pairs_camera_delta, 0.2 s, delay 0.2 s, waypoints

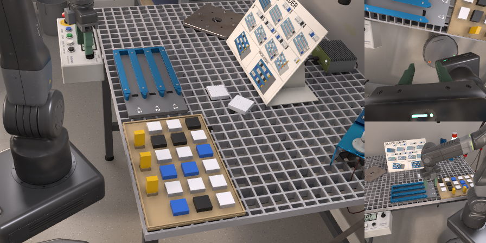R -275 -216 1305, -7 77 63, 49 58 -65, 52. Camera 1771, 6 -77 -63

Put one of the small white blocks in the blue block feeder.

position x=+84 y=+61 z=+19 rotation rx=-0.7 ry=+5.3 rz=+3.7
